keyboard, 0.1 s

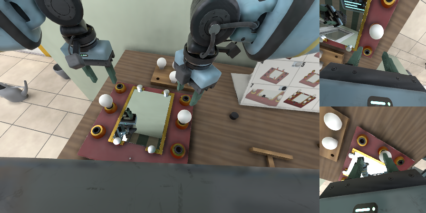R 84 298 229, 0 100 -1, 49 0 -87, 57. L -187 296 291, 0 100 -1, -100 0 7, 57. Base. Camera 1234, 0 85 52, 100 0 0

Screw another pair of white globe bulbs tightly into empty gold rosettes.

R> w2 L> w2
